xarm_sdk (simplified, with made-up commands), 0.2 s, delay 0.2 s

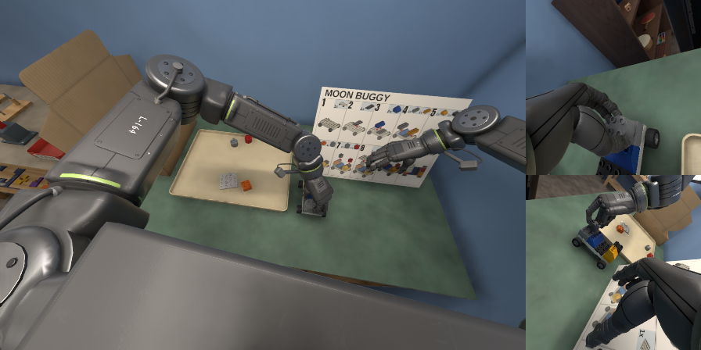R 489 -283 129, 0 0 -100, -11 99 0, 80, tips 13 -7 104, 18 85 106, 3 85 106, -11 86 102, -23 83 88. L 351 -83 74, 2 0 -100, 66 76 1, 24, tips 13 -19 105, 20 -56 105, 5 -55 105, -9 -36 47, -18 -35 43. Camera 120 14 581, 50 12 -86, 23 -97 0
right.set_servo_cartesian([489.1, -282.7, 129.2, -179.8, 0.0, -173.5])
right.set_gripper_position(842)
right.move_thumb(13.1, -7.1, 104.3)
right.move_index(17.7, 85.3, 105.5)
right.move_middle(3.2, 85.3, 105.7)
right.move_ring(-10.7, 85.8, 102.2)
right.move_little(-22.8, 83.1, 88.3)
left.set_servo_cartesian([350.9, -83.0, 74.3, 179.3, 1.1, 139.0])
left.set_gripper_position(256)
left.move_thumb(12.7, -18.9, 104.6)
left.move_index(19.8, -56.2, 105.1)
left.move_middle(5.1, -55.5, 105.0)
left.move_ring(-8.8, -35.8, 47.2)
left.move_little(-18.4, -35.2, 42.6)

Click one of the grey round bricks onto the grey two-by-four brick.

right.set_servo_cartesian([489.1, -282.7, 129.1, -179.7, 0.0, -173.5])
right.set_gripper_position(843)
right.move_thumb(13.1, -7.3, 104.6)
right.move_index(17.7, 86.0, 105.5)
right.move_middle(3.2, 85.5, 105.7)
right.move_ring(-10.7, 86.0, 102.2)
right.move_little(-23.1, 84.7, 87.2)
left.set_servo_cartesian([350.6, -83.1, 67.0, 179.3, 1.1, 139.0])
left.set_gripper_position(90)
left.move_thumb(16.1, -55.9, 87.6)
left.move_index(17.8, -38.6, 98.6)
left.move_middle(4.1, -37.9, 96.4)
left.move_ring(-8.5, -35.6, 47.1)
left.move_little(-18.1, -35.2, 42.4)
